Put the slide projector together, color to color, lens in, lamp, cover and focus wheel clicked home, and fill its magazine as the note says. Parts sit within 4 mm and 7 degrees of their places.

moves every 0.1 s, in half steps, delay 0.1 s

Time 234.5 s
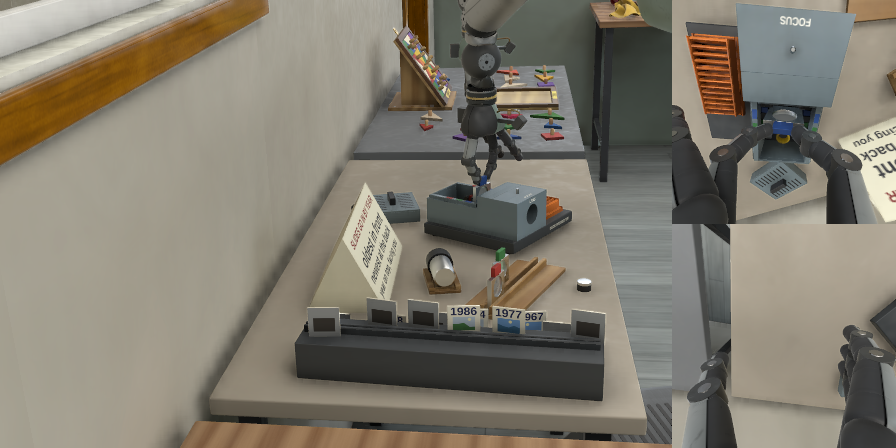C520 R574625810500600499509499400126t500425645i523574647m500574647r477574647e626526854 L564642706501600502433502425020t500517645i523396628m500480647r477397628e583532645

L500508496
L500508496502500496500
L501510497
L501510497502500499500
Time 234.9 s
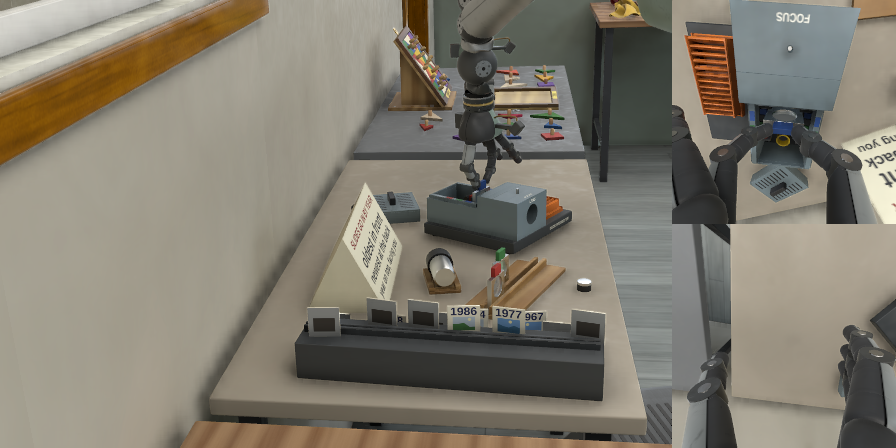C520 R575625810500600499509499400126t500425645i523574647m500574647r477574647e626526855 L564644705504600505433506426020t500517645i523396628m500480647r477397628e583534643

L501508497
L502508496
L503510498
L502510499
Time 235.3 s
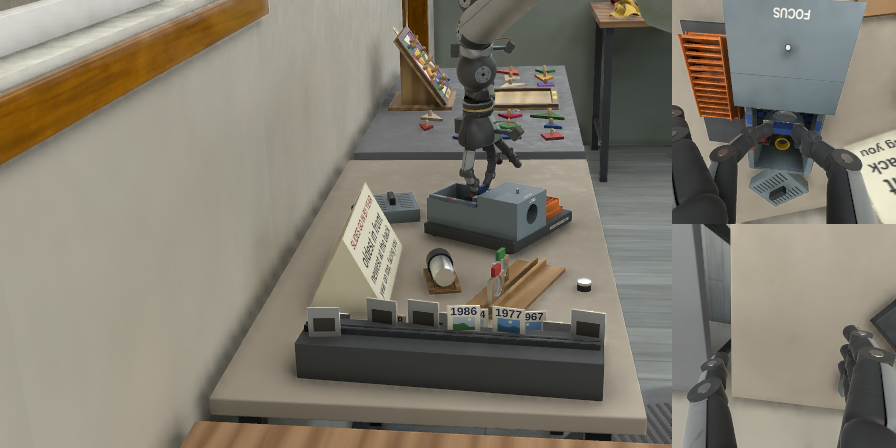C520 R575625810500600499509499400126t500425645i523574647m500574647r477574647e626526855 L564647705504600505433507426020t500517645i523396628m500480647r477397628e584535643

L502506499
hold
hold
Lt500512500m500494500
Lt500510499m500493500
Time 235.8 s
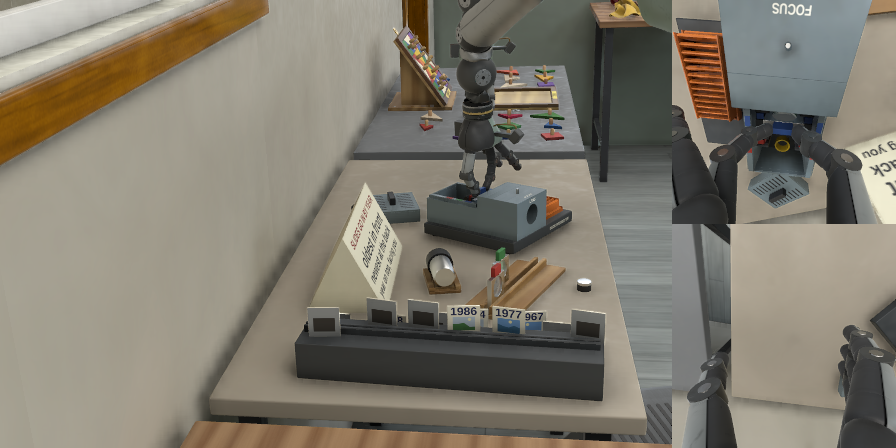C520 R575625810500600499509499400126t500425645i523574647m500574647r477574647e626526854 L564648705504600505433507426020t500517644i523396628m500480647r477397628e584536643

Lm500493500
Lt500508500m500496500
Lt500504501m500501500
Lt500501501
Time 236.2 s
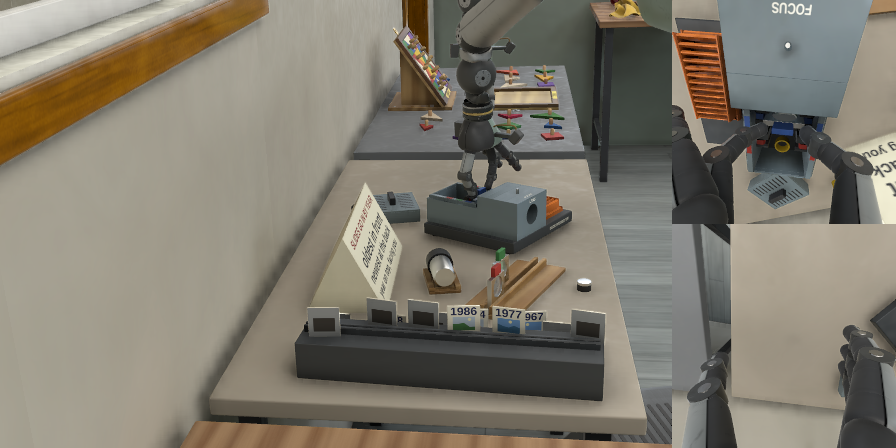C520 R574625810500600499509499400126t500425645i523574647m500574647r477574647e626526854 L564648705504600505433507426037t500528644i523396628m500473647r477397628e584537643

hold
hold
hold
hold
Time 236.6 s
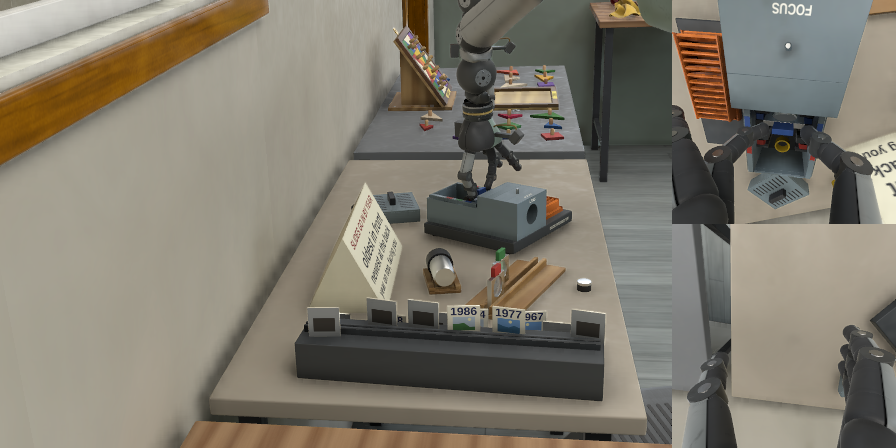C520 R575625810500600499509499400126t500425645i523574647m500574647r477574647e626526855 L564648705504600505433507426036t500528645i523396628m500475647r477397628e584537643

L503492498
L503482498
L501466495
L501452486
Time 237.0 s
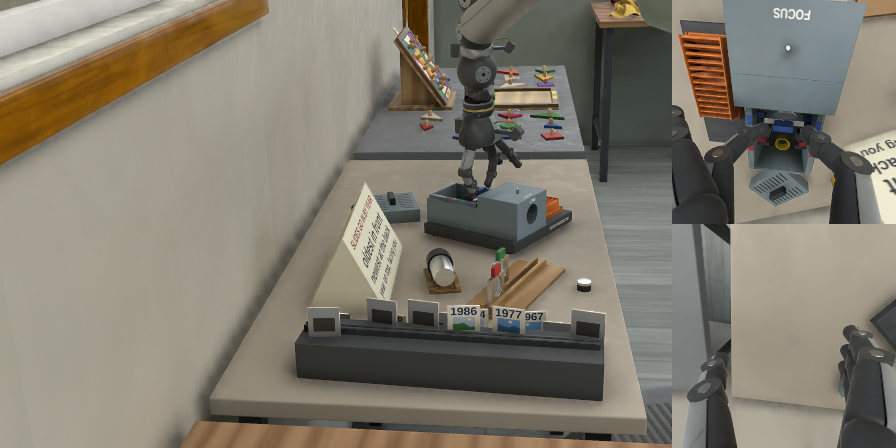C520 R574625810500600499509499400126t500425645i523574647m500574647r477574647e626526855 L564646705504600505433507426035t500528645i523396628m500475647r477397628e584535643

L502448464500498500500e506460467
L502458439498496501500e511460450
L501478412498494501500
L502500391497494502500
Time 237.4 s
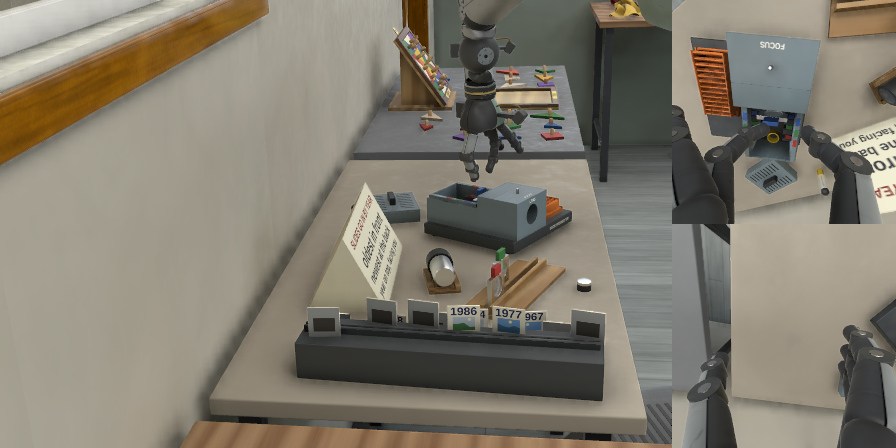C520 R575626810500600499509499400126t500425645i523574647m500574647r477574647e626525854 L564636695503600505435506424035t500528645i523396628m500475647r477397628e585527635

L501510380497492502500
L500518375497492502500
L500520375497492502500e539498427
L501518377497494502500e542500432
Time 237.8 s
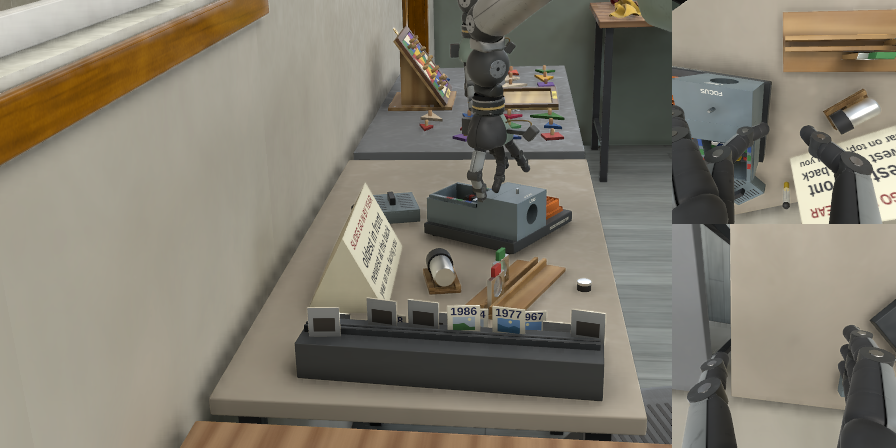C520 R574625810500600499509499400126t500425645i523574647m500574647r477574647e626525854 L564639669502600503439503421035t500528645i523396628m500475647r477397628e593527616

L500518378497494502500e549518428
L501520384497492502500e548522436
L502518402497494502500
L501514426498496501500
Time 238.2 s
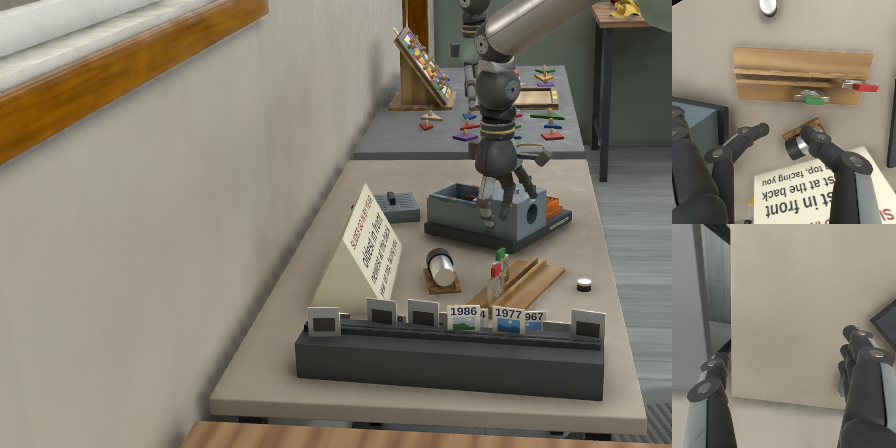C520 R575625810500600499509499400126t500425645i523574647m500574647r477574647e626526855 L564643644500600501444501417035t500528645i523396628m500475647r477397628e603529600

L502510455
L501506478498498501500e507512492
L502502492e502512496
hold
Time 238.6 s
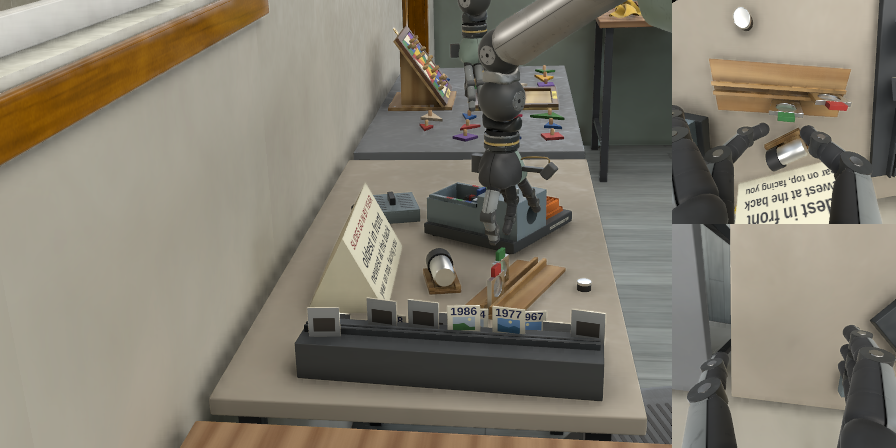C520 R575625810500600499509499400126t500425645i523574647m500574647r477574647e626526855 L563646635500600500445500416035t500528645i523396628m500475647r477397628e608531595

hold
L502498499
hold
L502506499500502500500
L500516500500504500500
L502528499500504500500
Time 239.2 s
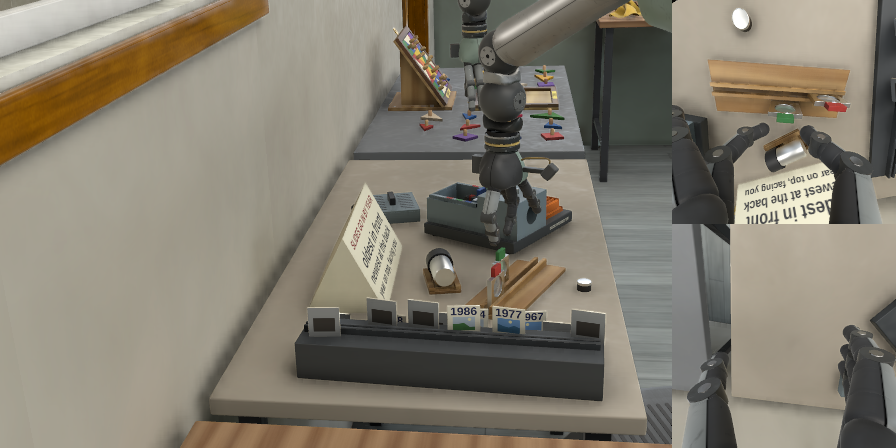C520 R575625810500600499509499400126t500425645i523574647m500574647r477574647e626526855 L564646635500600500445500417035t500528645i523396628m500475647r477397628e608532594

L502532499
L502526499500502500500
L502514499
L504506500
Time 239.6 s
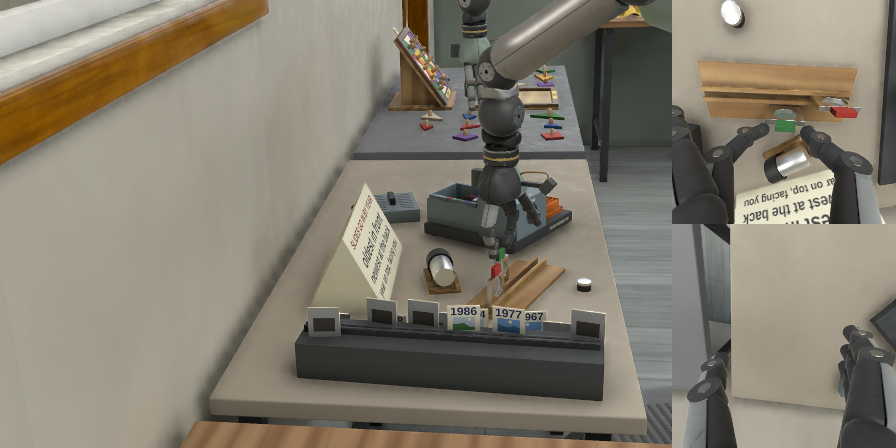C520 R574625810500600499509499400126t500425645i523574647m500574647r477574647e626526855 L563652635500600500443500418035t500528645i523396628m500475647r477397628e607535596

hold
hold
hold
Lt500491500m500506501
Lm500510498
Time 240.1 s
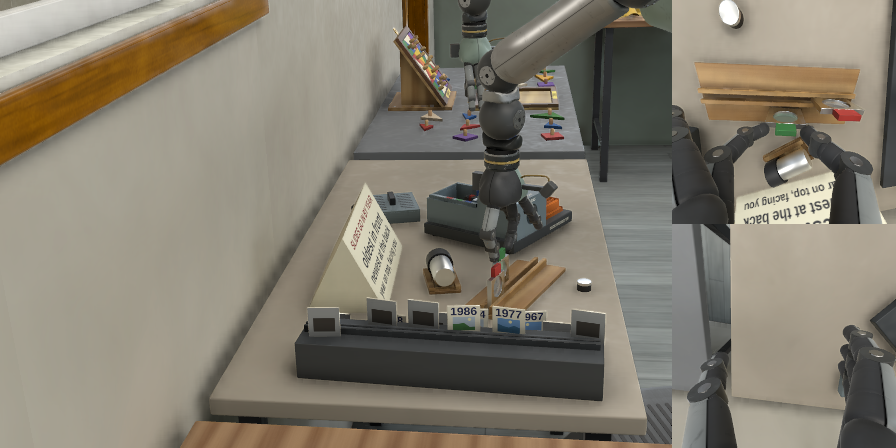C520 R575625810500600499509499400126t500425645i523574647m500574647r477574647e626526855 L564653635500600500443500418035t500528645i523396628m500475647r477397628e607536596

Lt500493500m500511497
Lm500511497
Lt500496500m500511497
Lt500494500m500511496
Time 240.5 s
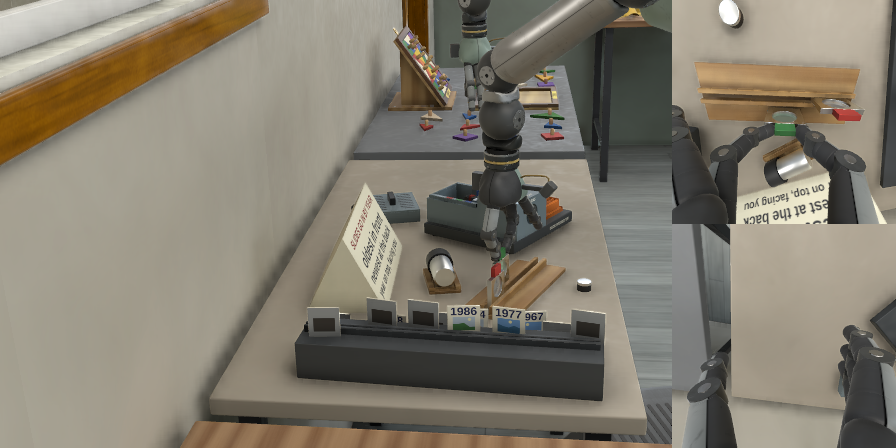C520 R575625810500600499509499400126t500425645i523574647m500574647r477574647e626526855 L563653635500600500443500418022t500522645i523396628m500483646r477397628e607536596

Lt500491499m500511496
Lt500488497
Lt500486496
Lt500486494
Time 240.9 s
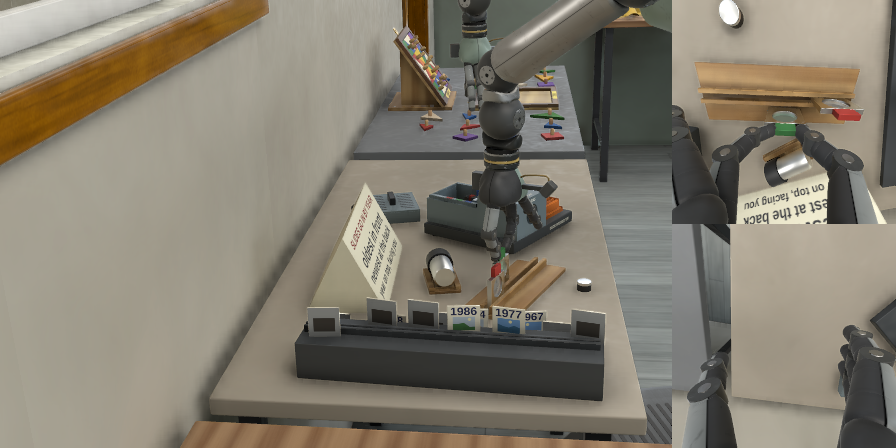C520 R575625810500600499509499400126t500425645i523574647m500574647r477574647e626526855 L563653635500600500443500418020t500521646i523396628m500484646r477397628e607536596

hold
hold
L502490499
L502480499
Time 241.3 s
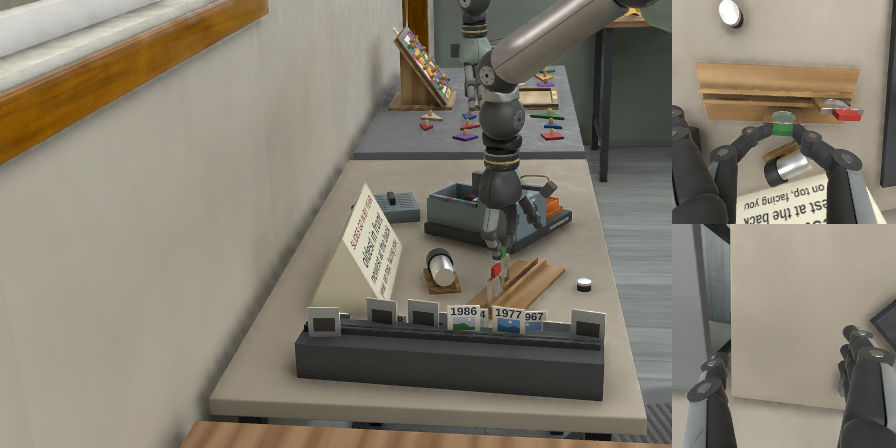C520 R575625810500600499509499400126t500425645i523574647m500574647r477574647e626526855 L563653635500600500443500418020t500518645i523396628m500480647r477397628e607536596

L502456499
L501434502
L501416513
L501410530502500499500e499454503
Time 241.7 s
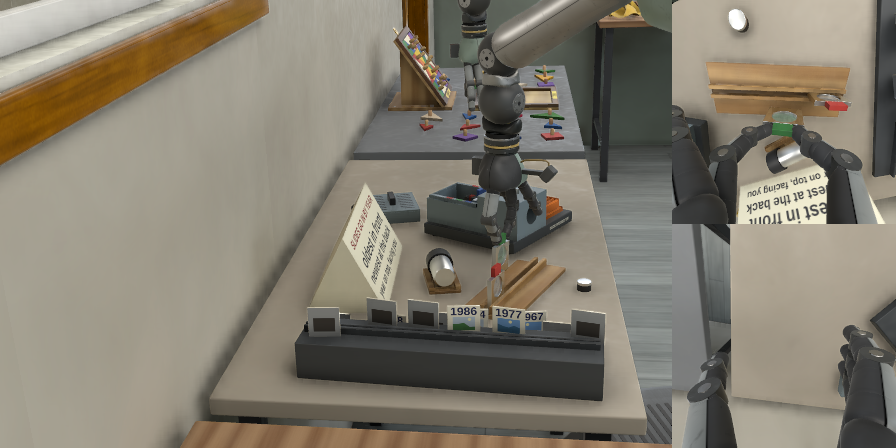C520 R574625810500600499509499400126t500425645i523574647m500574647r477574647e626526855 L563644635500600500442500418020t500517644i523396628m500480647r477397628e609531594

L499426556503502498500e481458523
L496448581502504496500
L493466605504506495500
L495478620504506495500
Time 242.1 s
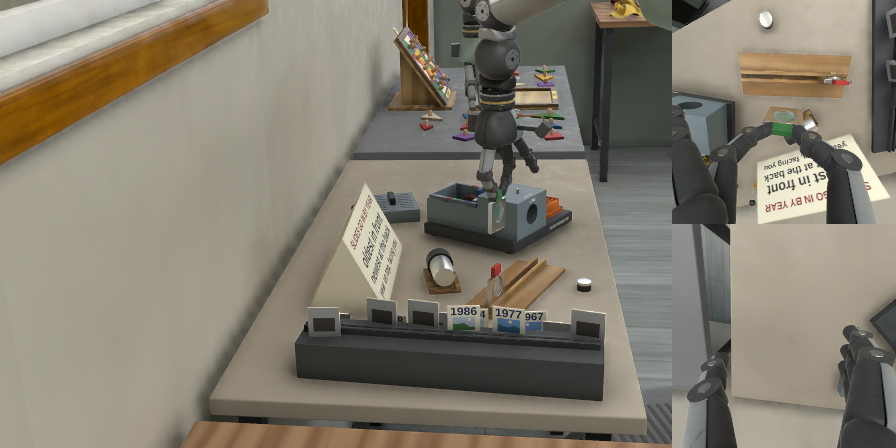C520 R575625810500600499509499400126t500425645i523574647m500574647r477574647e626525854 L563628647501600501441502419020t500517644i523396628m500480647r477397628e606523598

L494484623504506495500
L494484623507506496500e448500583
L497484624507506496500e453498587
L496484622507506496500e458502591
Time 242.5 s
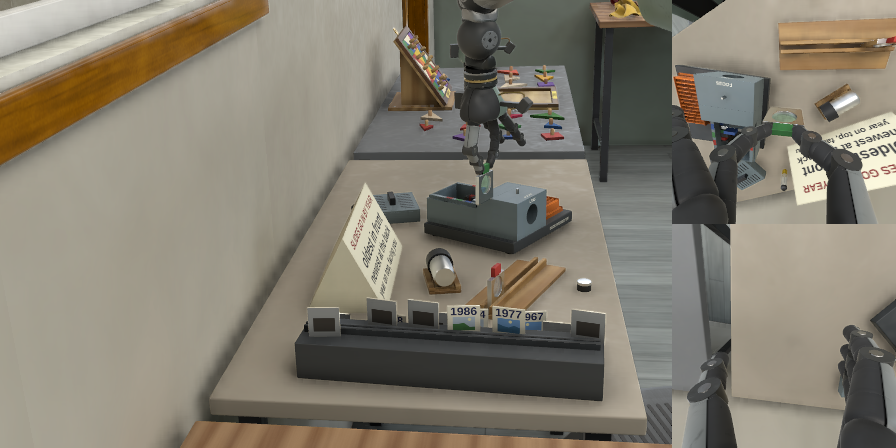C520 R574625810500600499509499400126t500425645i523574647m500574647r477574647e626525854 L561625673505600505438507422020t500517644i523396628m500480647r477397628e594522614

L496490618505506497500
L496500606505504497500
L497522583505504497500
L498542557
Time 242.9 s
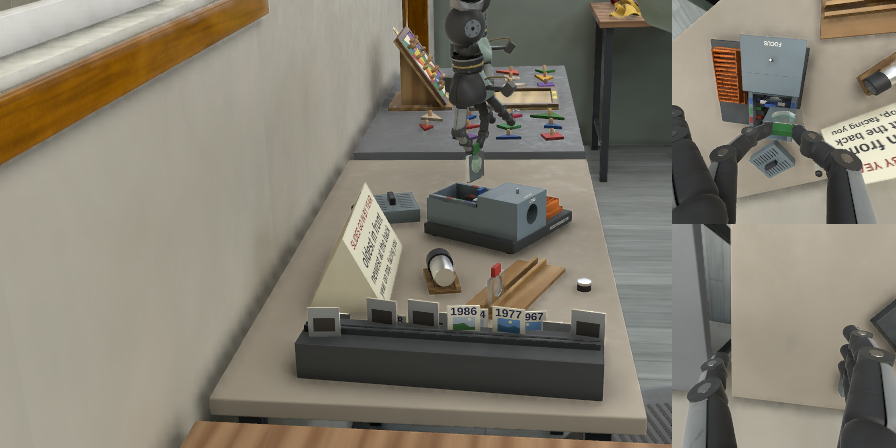C520 R574625810500600499509499400126t500425645i523574647m500574647r477574647e626526855 L559623700508599508435511425020t500517644i523396628m500480647r477397628e586524634

L501554530503502501500
L500552509
L502536499
L503516498
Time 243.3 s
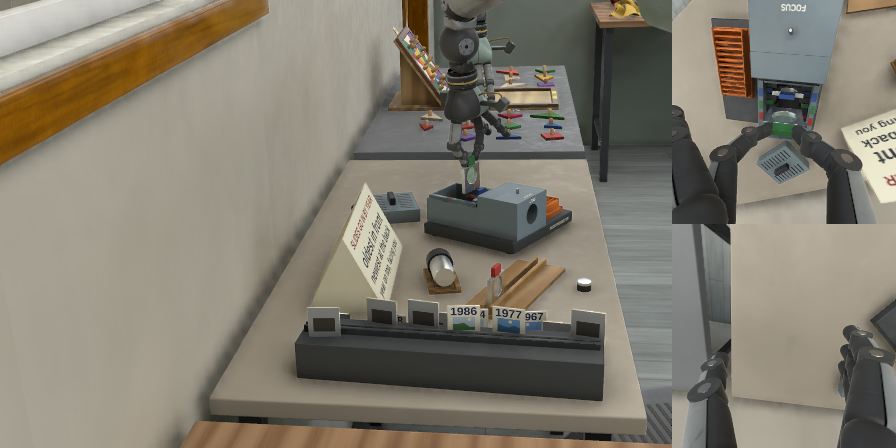C520 R574625810500600499509499400126t500425645i523574647m500574647r477574647e626526854 L559634708509599509434513426020t500517644i523396628m500480647r477397628e584532642

L503504498
hold
hold
hold
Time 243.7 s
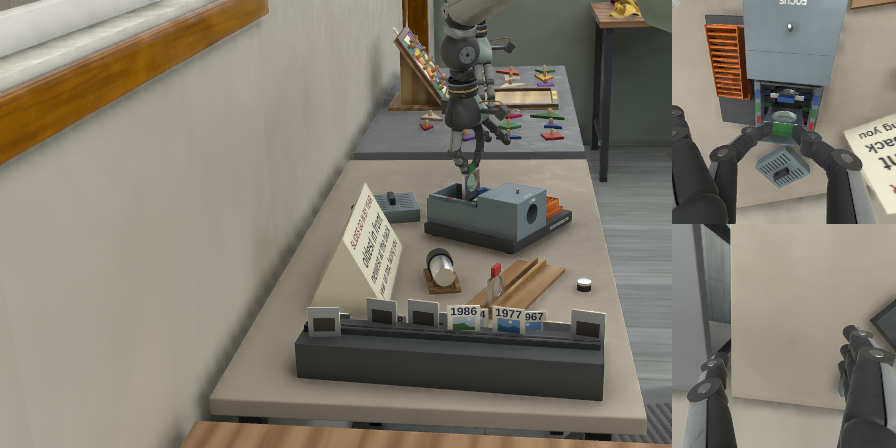C520 R575625810500600499509499400126t500425645i523574647m500574647r477574647e626526855 L559636708509599509434513426020t500517644i523396628m500480647r477397628e584533642

L501500497502500499500
L500502496506500494500
L500506491511500491500
L500508491509500492500
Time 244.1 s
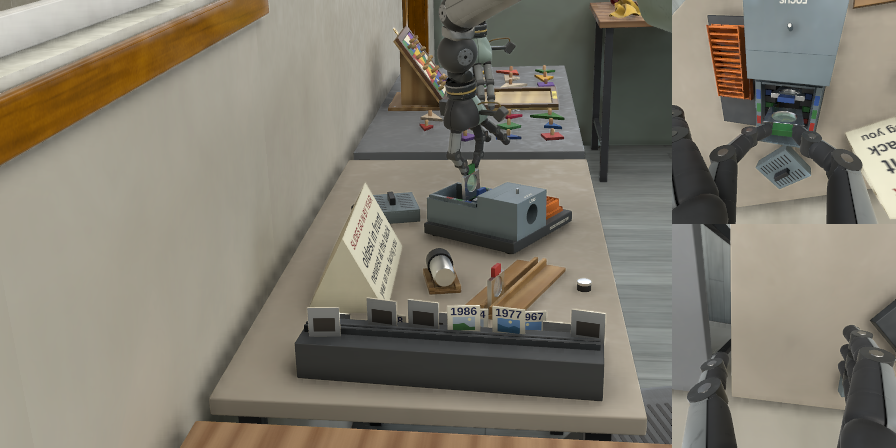C520 R575625810500600499509499400126t500425645i523574647m500574647r477574647e626526854 L558637708512599512434517427020t500517644i523396628m500480647r477397628e584534641

L501508495
L500508496
L500508496
L501508497499500503500
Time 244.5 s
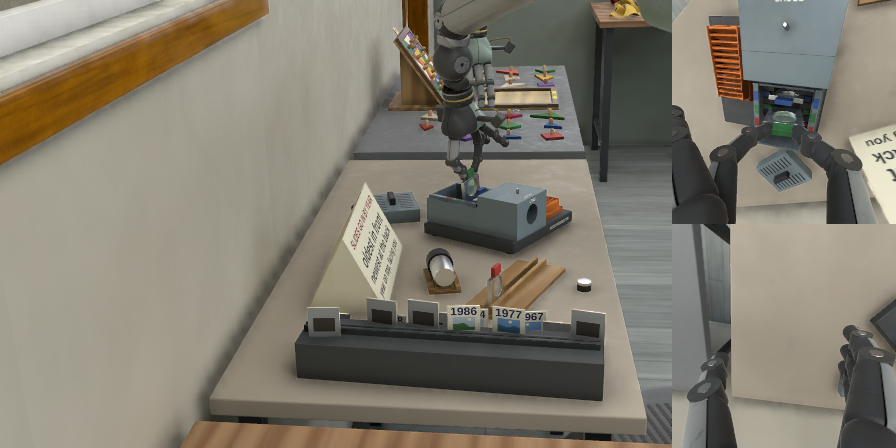C520 R575625810500600499509499400126t500425645i523574647m500574647r477574647e626526854 L558639707514598515435521427020t500517644i523396628m500480647r477397628e584536640

L503508498498500504500
L505506501494500506500
L507506505492500507500
L507506505492500507500
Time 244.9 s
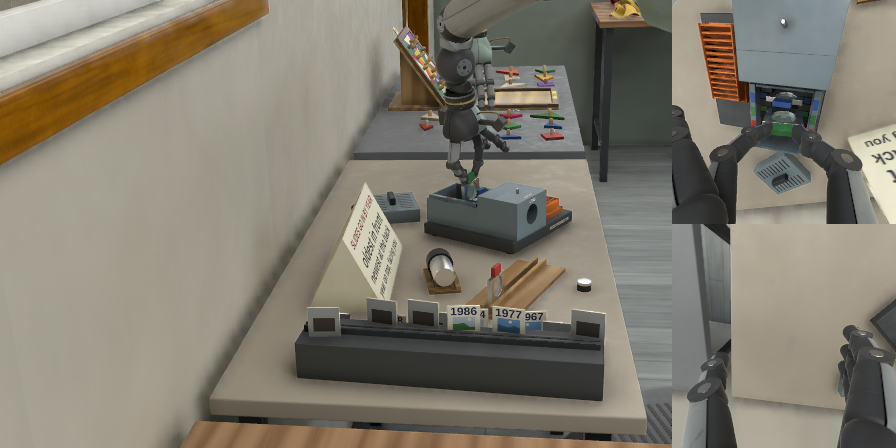C520 R575625810500600499509499400126t500425645i523574647m500574647r477574647e626526855 L558641707511599512434517427020t500517644i523396628m500480647r477397628e584537641

L506506503492500507500
L506508503494500506500
L505508501496500505500e499498514
L507508500498500504500e498498513
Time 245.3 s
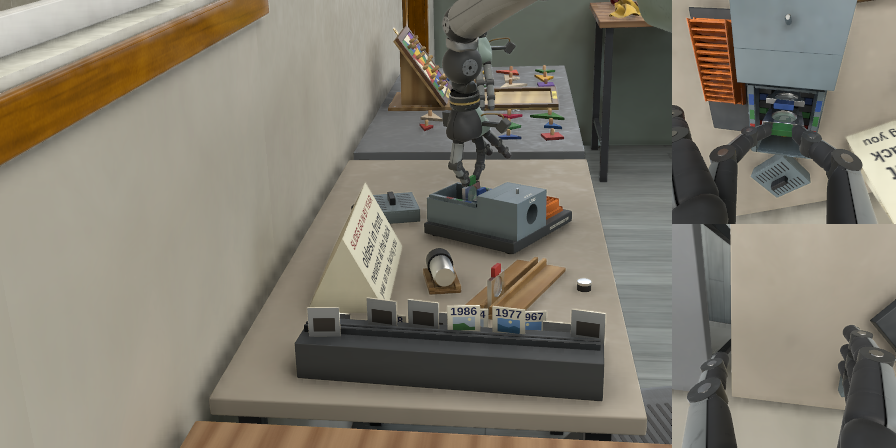C520 R575625810500600499509499400126t500425645i523574647m500574647r477574647e626526854 L559643708507599507433510426020t500517644i523396628m500480647r477397628e583537644

L505508501498500504500
L504510500
L503510498498500501500
L502510499
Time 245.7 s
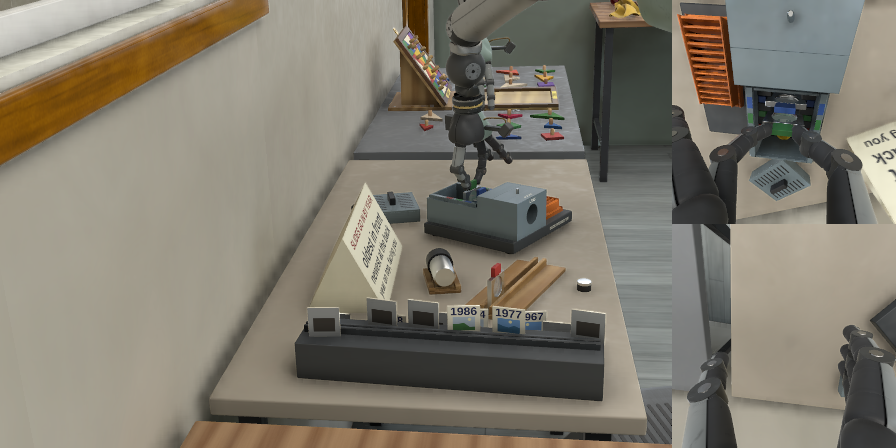C520 R575625810500600499509499400126t500425645i523574647m500574647r477574647e626526854 L560646708505600505433507426020t500517644i523396628m500480647r477397628e583537646

L502510499
L503510498
L503508498
hold
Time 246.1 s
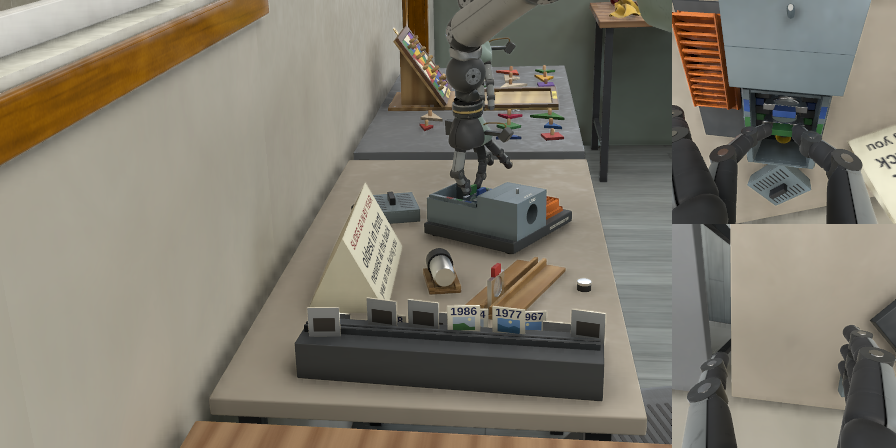C520 R574625810500600499509499400126t500425645i523574647m500574647r477574647e626526854 L560648709505600505433507426020t500517644i523396628m500480647r477397628e583539647

L502500499
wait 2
Lt500509500m500497500
Lt500511500m500493500
Lt500510499
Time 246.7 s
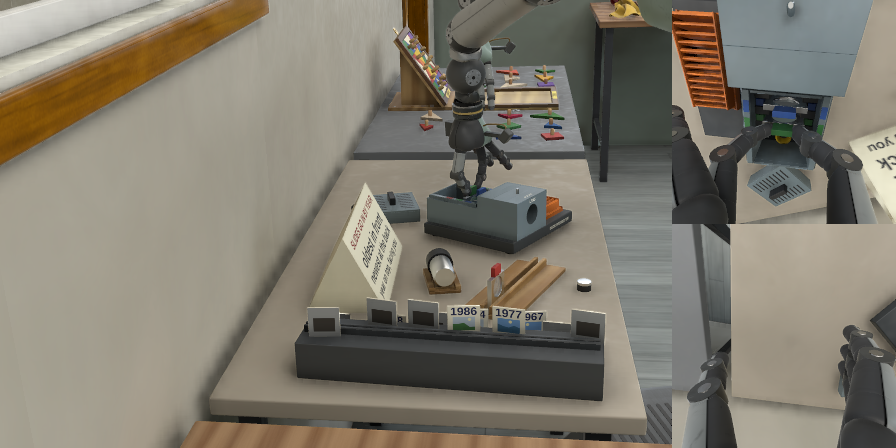C520 R575625810500600499509499400126t500425645i523574647m500574647r477574647e626526854 L560648709505600505433507426021t500518644i523396628m500479647r477397628e583539647

Lt500509500m500493500
Lt500502501m500496500
Lt500499501m500499500
hold
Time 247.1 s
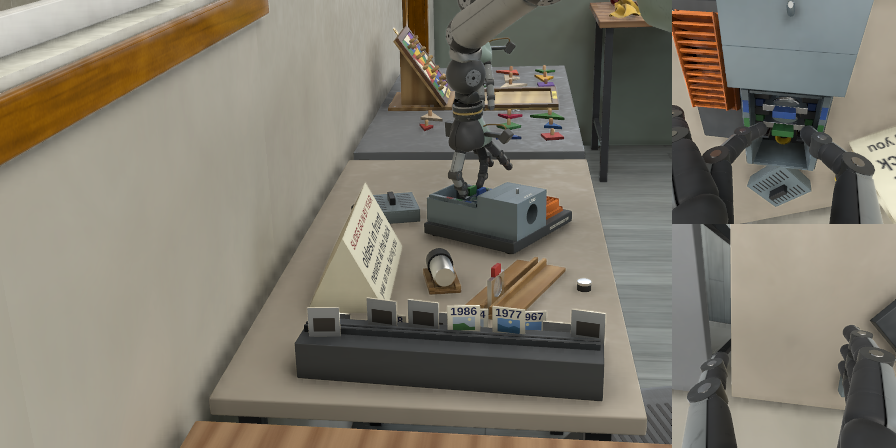C520 R574625810500600499509499400126t500425645i523574647m500574647r477574647e626526854 L560649709505600505433507426039t500529644i523396628m500472647r477397628e583540647

hold
hold
hold
L502492496
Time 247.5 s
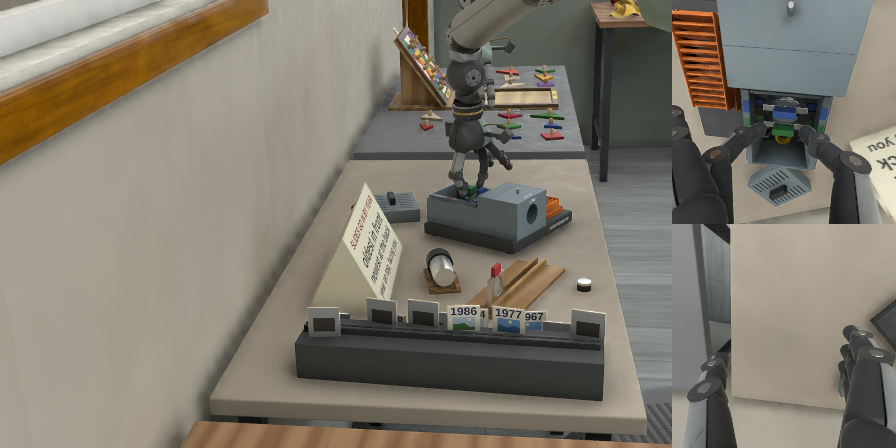C520 R575625810500600499509499400126t500425645i523574647m500574647r477574647e626526854 L560649709505600505433507426037t500527645i523396628m500472647r477397628e583540647

L502484496
L501472495
L502460487
L501456469500498500500
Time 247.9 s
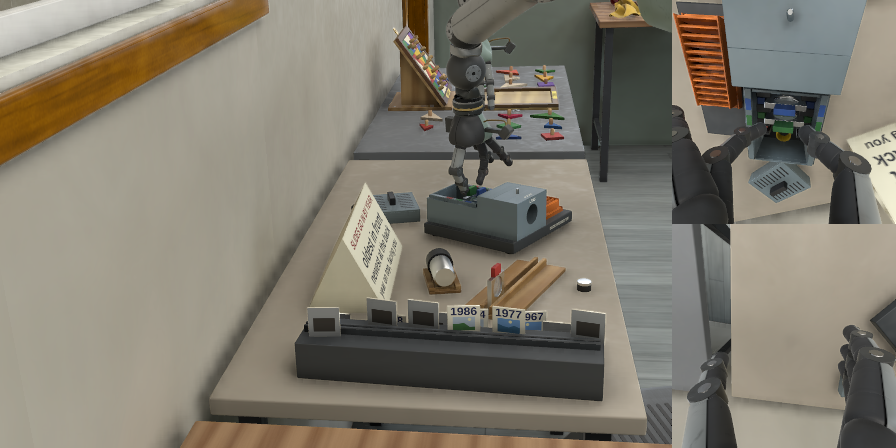C520 R574625810500600499509499400126t500425645i523574647m500574647r477574647e626526854 L560645708505600505433507426037t500526645i523396628m500472647r477397628e583538646

L502458451500496500500
L502468427498496501500
L501480405498496501500e517474428
L501498389498494501500
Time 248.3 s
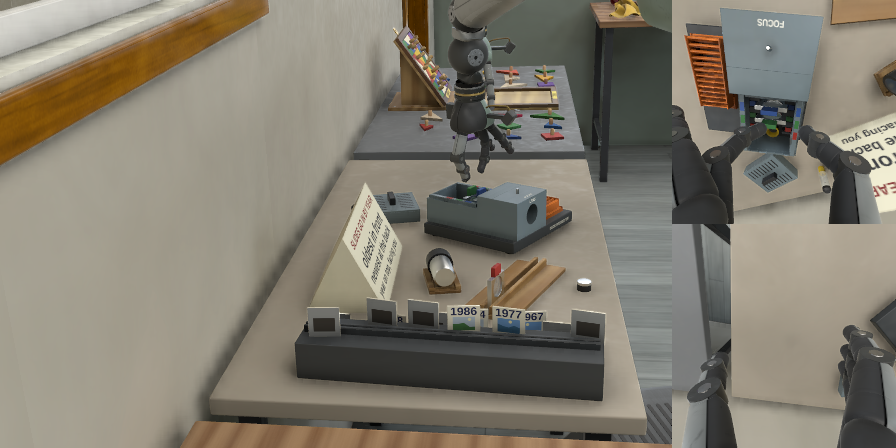C520 R575625810500600499509499400126t500425645i523574647m500574647r477574647e626526854 L560637698504600505435506424037t500526645i523396628m500472647r477397628e585532635

L502510379497494502500
L501514373497494502500
L499512376498492501500
L500514375497492502500e542498428
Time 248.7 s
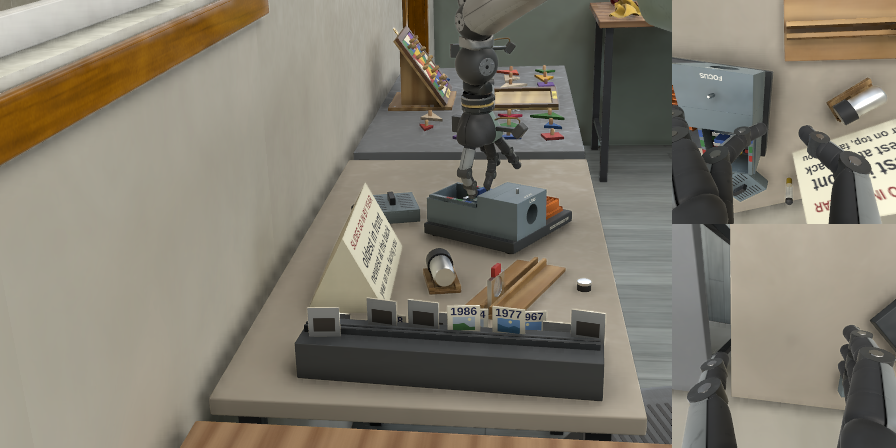C520 R575625810500600499509499400126t500425645i523574647m500574647r477574647e626525854 L559638672503600503438504422037t500526645i523396628m500472647r477397628e592530616

L501516373497494502500e543494434
L501514373497494502500e546500439
L500514375497492502500e544502445
L501516384497494502500e539502455
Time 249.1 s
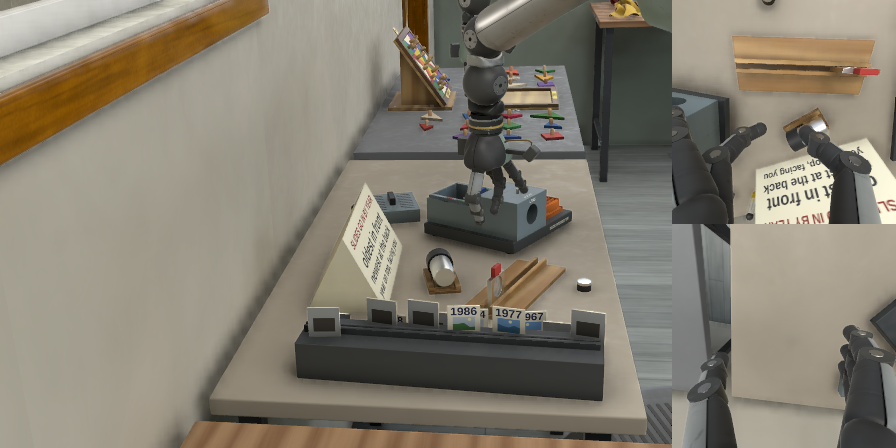C520 R575625810500600499509499400126t500425645i523574647m500574647r477574647e626526855 L559641645502600502442502418037t500526645i523396628m500472647r477397628e603529601

L499514397497494502500e531502469
L501512417
L500508440498496501500
Re494498497 L502506464e514518488
